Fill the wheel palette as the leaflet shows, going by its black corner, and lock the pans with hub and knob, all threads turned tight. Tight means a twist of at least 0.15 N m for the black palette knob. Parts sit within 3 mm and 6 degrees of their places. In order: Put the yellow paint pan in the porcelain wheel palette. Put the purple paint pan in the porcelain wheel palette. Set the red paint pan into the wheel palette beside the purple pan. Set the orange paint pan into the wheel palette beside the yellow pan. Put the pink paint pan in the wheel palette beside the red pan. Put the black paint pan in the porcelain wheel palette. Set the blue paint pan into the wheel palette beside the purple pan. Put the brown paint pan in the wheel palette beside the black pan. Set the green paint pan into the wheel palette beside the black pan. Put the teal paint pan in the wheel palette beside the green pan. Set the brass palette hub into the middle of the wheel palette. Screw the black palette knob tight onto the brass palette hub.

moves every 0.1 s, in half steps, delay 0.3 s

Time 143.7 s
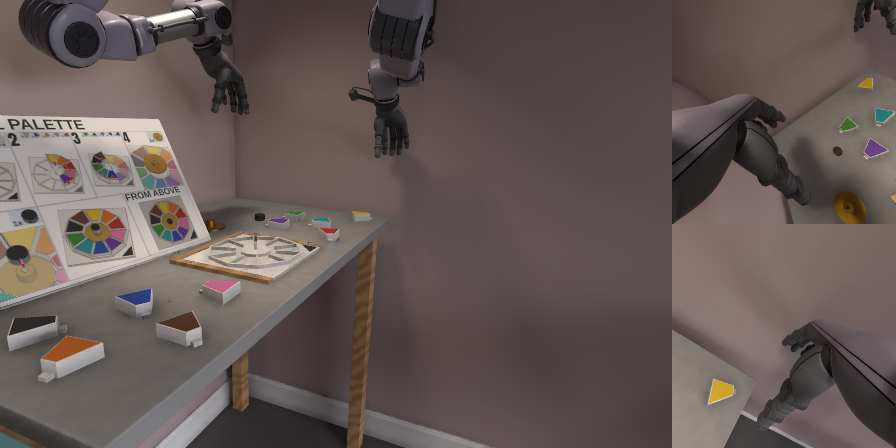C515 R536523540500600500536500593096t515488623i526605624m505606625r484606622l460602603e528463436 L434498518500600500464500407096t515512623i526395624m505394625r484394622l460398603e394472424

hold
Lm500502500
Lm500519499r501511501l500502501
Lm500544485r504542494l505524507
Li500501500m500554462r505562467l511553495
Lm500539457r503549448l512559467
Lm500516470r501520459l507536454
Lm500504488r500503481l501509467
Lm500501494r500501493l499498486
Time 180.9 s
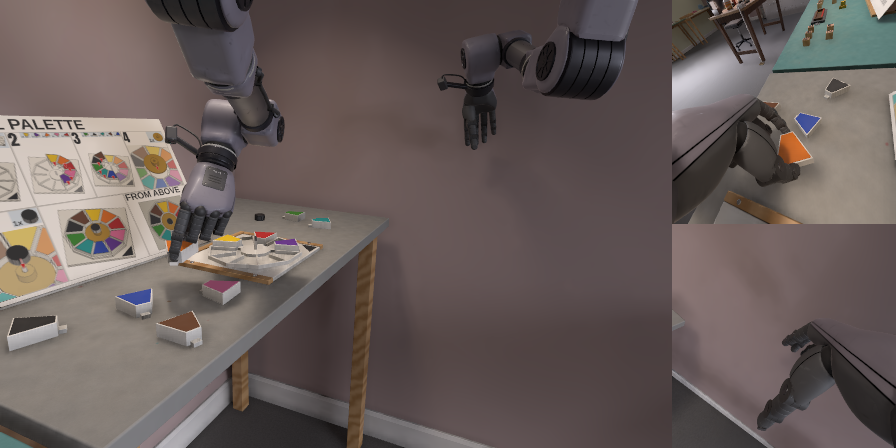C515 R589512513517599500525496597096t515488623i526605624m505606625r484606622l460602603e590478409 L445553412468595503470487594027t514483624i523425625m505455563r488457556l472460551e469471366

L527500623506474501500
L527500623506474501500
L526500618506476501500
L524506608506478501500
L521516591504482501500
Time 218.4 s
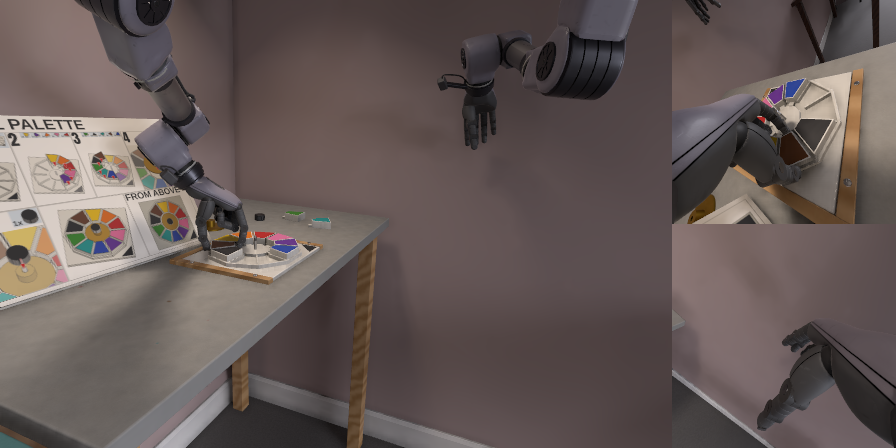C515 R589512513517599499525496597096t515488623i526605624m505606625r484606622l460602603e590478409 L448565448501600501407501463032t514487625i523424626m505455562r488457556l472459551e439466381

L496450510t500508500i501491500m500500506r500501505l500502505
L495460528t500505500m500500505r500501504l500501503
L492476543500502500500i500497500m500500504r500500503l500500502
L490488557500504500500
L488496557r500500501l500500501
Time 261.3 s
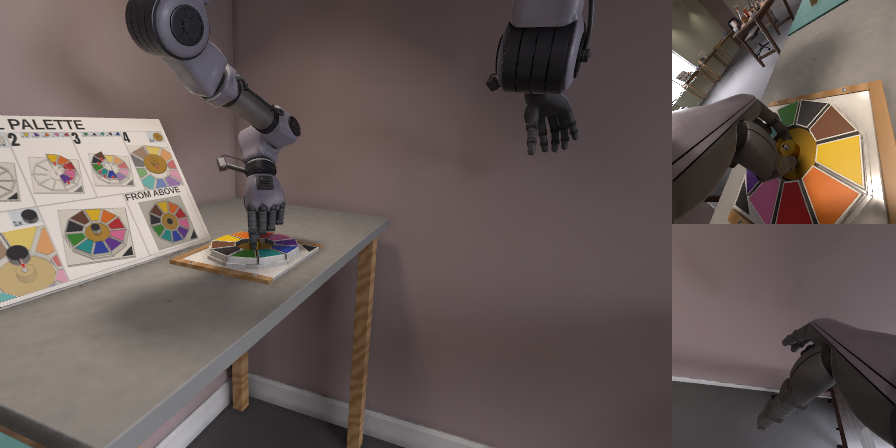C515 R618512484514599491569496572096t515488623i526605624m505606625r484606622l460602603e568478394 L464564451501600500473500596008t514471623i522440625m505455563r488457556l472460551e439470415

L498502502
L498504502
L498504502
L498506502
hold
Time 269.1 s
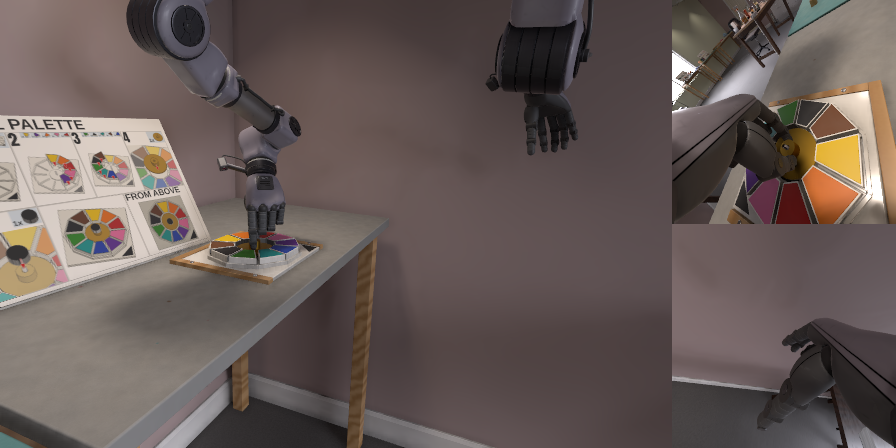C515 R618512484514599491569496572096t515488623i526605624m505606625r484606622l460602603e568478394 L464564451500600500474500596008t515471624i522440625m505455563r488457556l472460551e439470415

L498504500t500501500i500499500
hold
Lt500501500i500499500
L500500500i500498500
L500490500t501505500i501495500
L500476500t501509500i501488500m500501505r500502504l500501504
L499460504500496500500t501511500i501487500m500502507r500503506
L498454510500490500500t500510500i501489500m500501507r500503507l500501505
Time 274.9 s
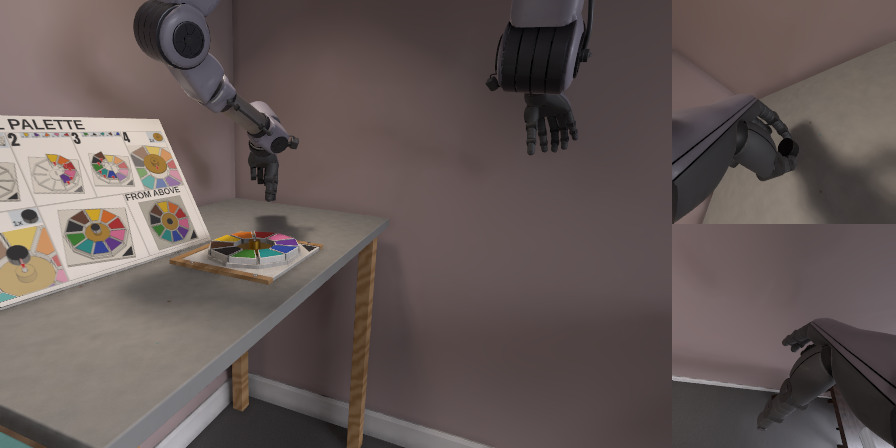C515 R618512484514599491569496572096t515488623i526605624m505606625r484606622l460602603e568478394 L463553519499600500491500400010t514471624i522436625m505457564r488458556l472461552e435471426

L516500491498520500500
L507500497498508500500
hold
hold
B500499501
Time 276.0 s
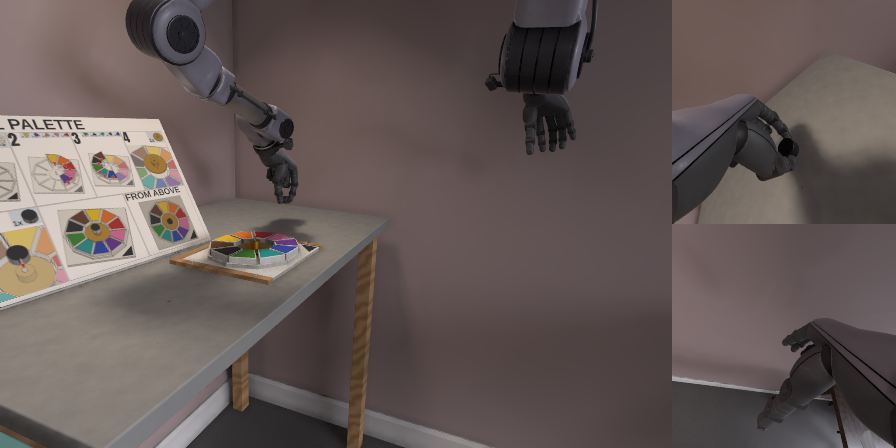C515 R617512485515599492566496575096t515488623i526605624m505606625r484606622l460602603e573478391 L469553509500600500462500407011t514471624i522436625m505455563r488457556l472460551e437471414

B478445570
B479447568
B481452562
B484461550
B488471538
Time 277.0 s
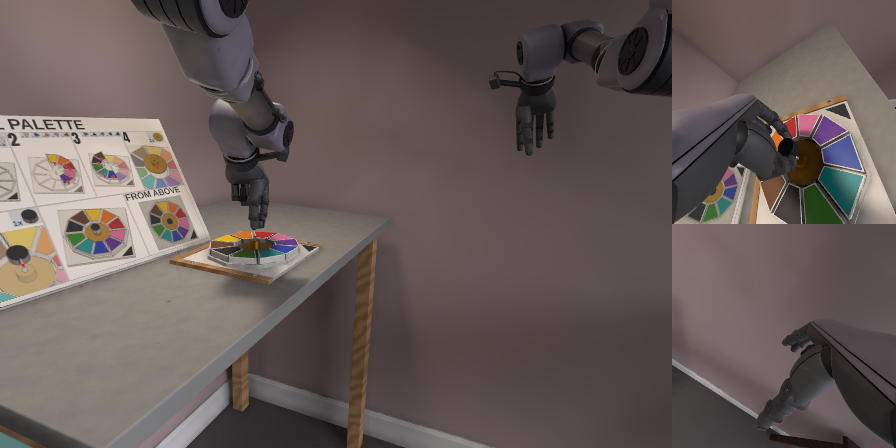C515 R610512485517599498532496595096t515488623i526605624m505606625r484606622l460602603e603478382 L464553450500600500501500400011t514471624i522436625m505455563r488457556l472460551e469471353

hold
hold
L498502500
L496506499
L496512499
L496514499
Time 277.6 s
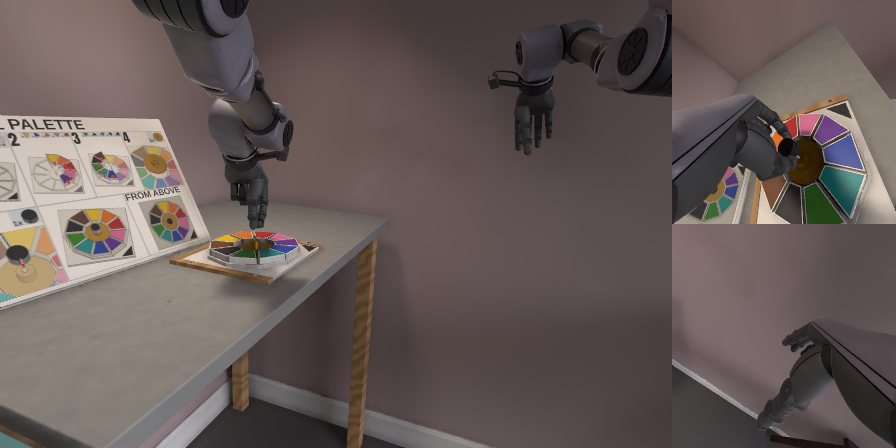C515 R610512485517599498532496595096t515488623i526605624m505606625r484606622l460602603e603478382 L464553451499600500500500400011t514471624i522436625m505455563r488457556l472460551e469471354

L498512498t503490498i499511497
L498508500
L500504500
hold
hold
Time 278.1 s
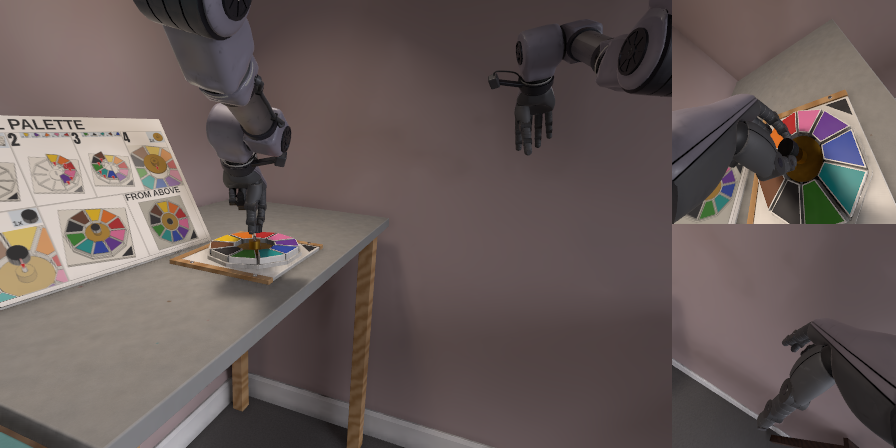C515 R610512485517599498532496595096t515488623i526605624m505606625r484606622l460602603e603478382 L463556451500600500501500400011t515471624i522436625m505455563r488457556l472460551e469471355

hold
L500502498
L502506498
L502508498
L500506500
L500508498
L500508498
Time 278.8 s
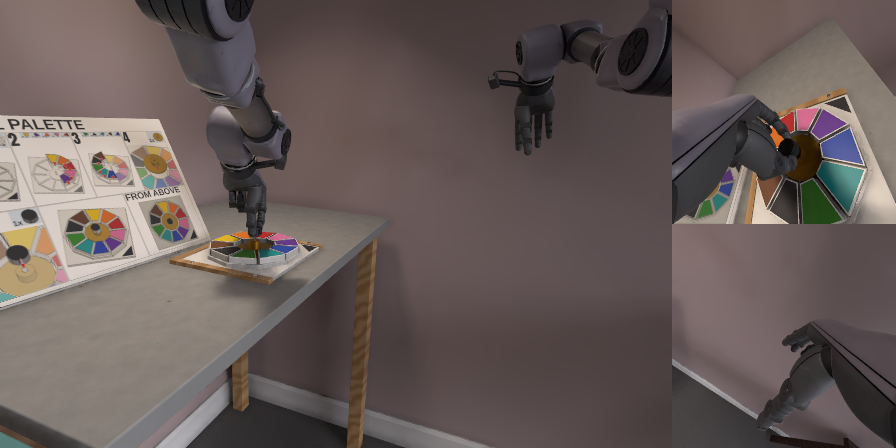C515 R610512485517599498532496595096t515488623i526605624m505606625r484606622l460602603e603478382 L463557451499600500500500400011t515471624i522436625m505455563r488457556l472460551e470471355

L500508500
L500508500
hold
hold
L500502498500520500500t503487497i499513496
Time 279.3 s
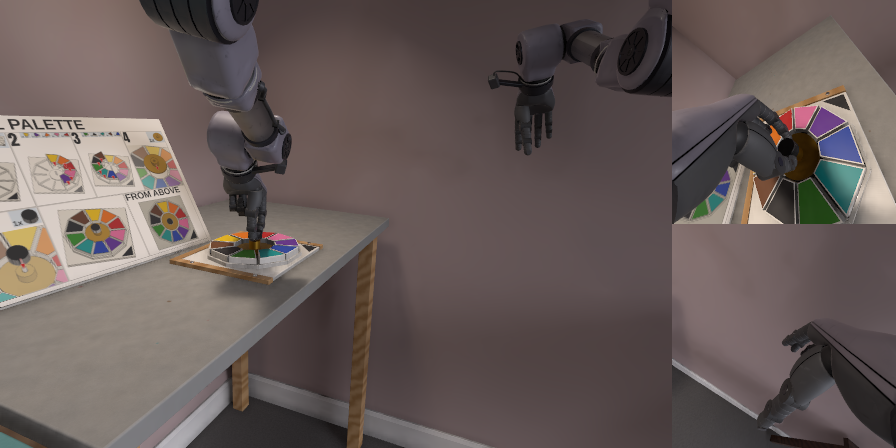C515 R610512485517599498532496595096t515488623i526605624m505606625r484606622l460602603e603478382 L463559451499600500500500400011t515471624i522436626m505455563r488457556l472460551e471472356

L498502498500542500500t503483495i499517494
L498502498498562500500
L500502498498576500500
L498502500500588500500
L498502500500596500500i499518494
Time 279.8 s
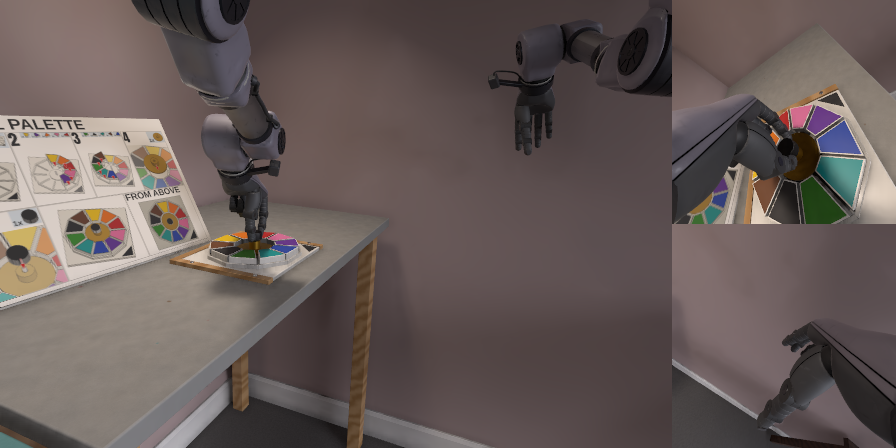C515 R610512486517599498532496595096t515488623i526605624m505606625r484606622l460602603e603478382 L463560451499600501480501402010t515471624i522436625m505455563r488457556l472460551e464470358

L498502500498606500500
L498502502498608500500
L498502502498610500500
L500502502498610500500
L500502502498608500500
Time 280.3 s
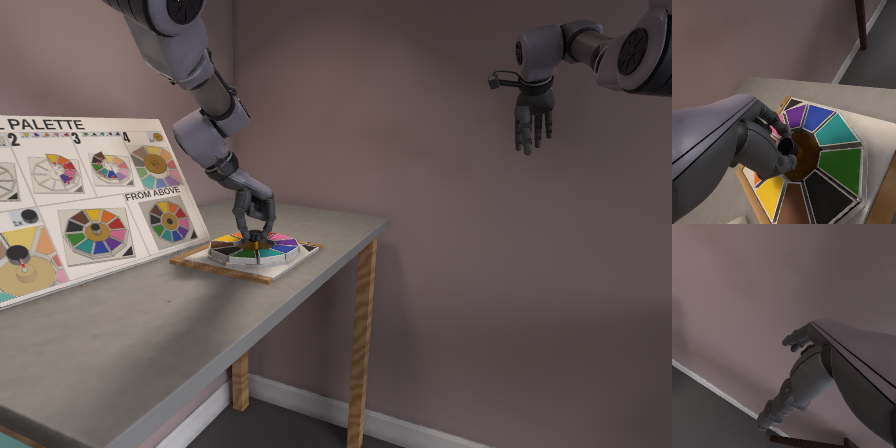C515 R610512485517599498532496595096t515488623i526605624m505606625r484606622l460602603e603478382 L463560451499600501412500452010t515471624i522436625m505455563r488457556l472460551e452468377

L500502502498606502500
L500502502497608504500
L500502502499608504500
L501502504500602502500
L501500504498588502500
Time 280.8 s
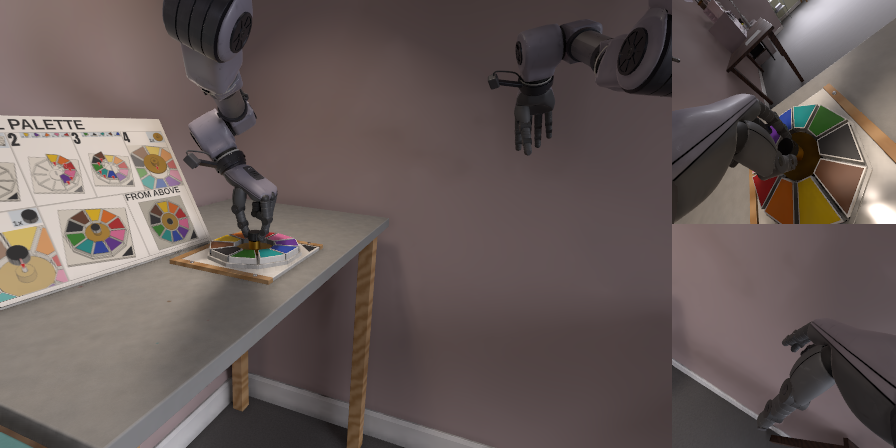C515 R610512485517599498532496595096t515488623i526605624m505606625r484606622l460602603e603478382 L463560451501600502413500550010t515471624i522436625m505455563r488457556l472460551e466471402

L501500504499564504500
L501502504499534504500
hold
hold
hold
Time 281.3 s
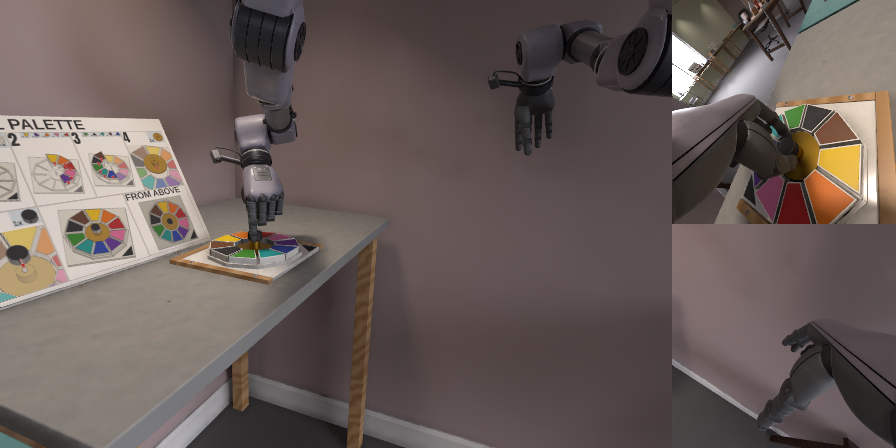C515 R610512485517599498532496595096t515488623i526605624m505606625r484606622l460602603e603478382 L463560451501600500472500596010t515471624i522436626m505455563r488457556l472460551e479472410

L500500500500500500500
hold
hold
hold
L500500500500500500500
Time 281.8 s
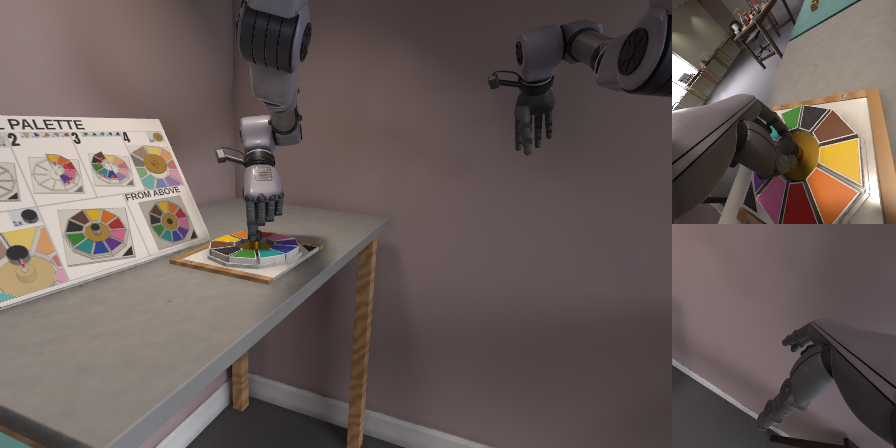C515 R610512485517599498532496595096t515488623i526605624m505606625r484606622l460602603e603478382 L463560451501600499474501597010t515471624i522436625m505455563r488457556l472460551e479472411

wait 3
L500502502502496500500t501487496i499513495
L501502504504490503500t501496499i500505499
L501502504502478502500t500501500i500499500
L501502504500464500500
L499500504502440500500t501501500
L500500502502420500500t501502500i500501500
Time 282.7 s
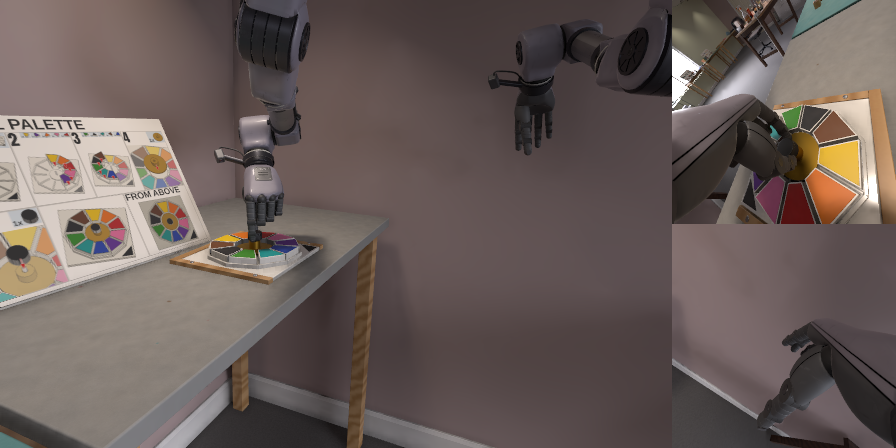C515 R610512485517599498532496595096t515488623i526605624m505606625r484606622l460602603e603478382 L463560451500600500468500595011t514471624i522435626m505455563r488457556l472460551e478472410

L500500500500402500500t500504500i500499499
L500500502500392498500t500506500i500496499m500501503r500501503l500501502
L498500500500386498500t500504500m500502507r500502506l500502505
L498500498500386498500m500502507r500502507l501502506
L498500498502388498500m500500506r500501506l500501505
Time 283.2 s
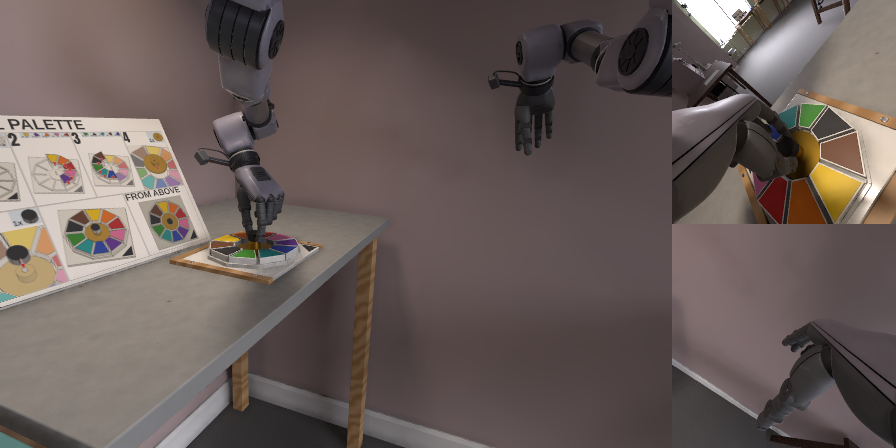C515 R610512486516599498532496595096t515488623i526605624m505606625r484606622l460602603e603478382 L464560452499600500415499552016t515475624i522432625m505455563r488458556l472460551e464471400

L498500498502386498500m500500505r500500504
L498500498502386498500l500500502
L496500497502390500500m500500502
L498500498502400500500r500500501
L500500498504410501500
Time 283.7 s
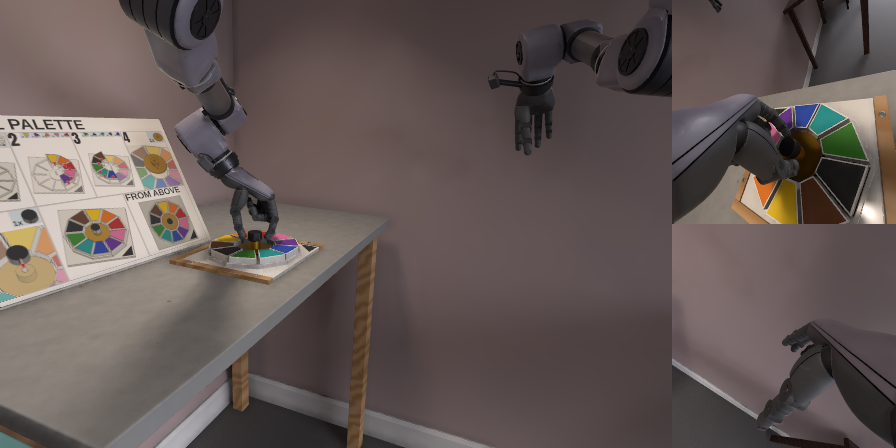C515 R610512485516599498532496595096t515488623i526605624m505606625r484606622l460602603e603478382 L463560452499600499413499450020t515478624i523429625m505457573r489460565l473462558e453468373

L500500498504418501500
L501500496502420502500
L500500498502424502500
L502500498502424502500
L502500498502424502500
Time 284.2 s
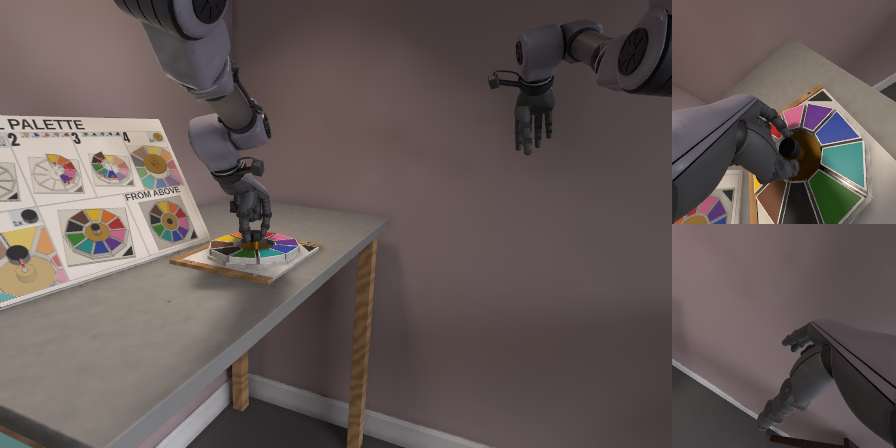C515 R610512485516599498532496595096t515488623i526605624m505606625r484606622l460602603e603478382 L462560451501600499483500402020t515478624i523429625m505457574r489460566l473462559e467471358

L502502498500422502500
L502502498500416502500
L502500498500402502500
L502500498500390502500
L502500500500388502500
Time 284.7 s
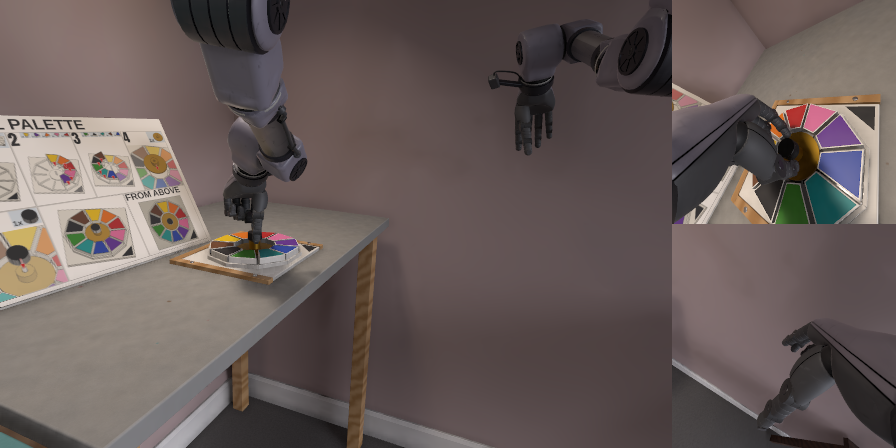C515 R610512485517599498532496595096t515488623i526605624m505606625r484606622l460602603e603478382 L462560451501600500552499415020t515478624i523429625m505457574r489460566l473462559e482475358

L502498500500386502500
L504498499498388502500
L504498499496394501500
L504500501496406499500
L502500500498430500500
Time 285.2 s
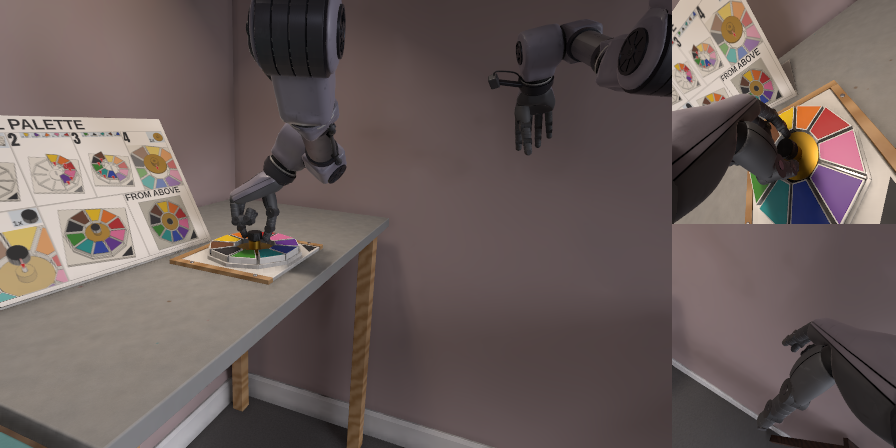C515 R610512485517599498532496595096t515488623i526605624m505606625r484606622l460602603e603478382 L463560450501600502600499500020t515478624i523429625m505457574r489460566l473462559e494479378

L500498500498468502500
hold
hold
L500500500
Lt500498500i500501500
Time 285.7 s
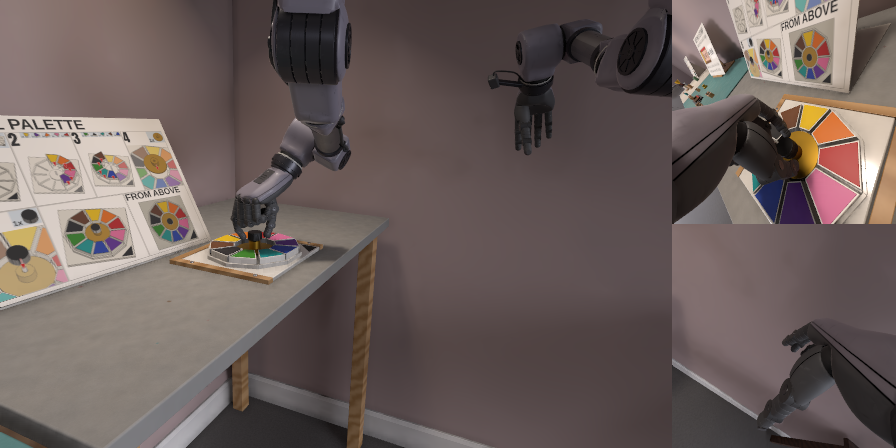C515 R610512485517599498532496595096t515488623i526605624m505606625r484606622l460602603e603478382 L463560451499600501582500558020t515478624i523429625m505457574r489460566l473462559e494479391

L500500500500506500500t500494500i500505500
L500500500500516498500t500491500i499508500
L500500498500526498500t500491500i499510500
L498500498500538500500t500497499i500502499
L498502498500556500500t501491497i499508497m500500497r500500497l500500498
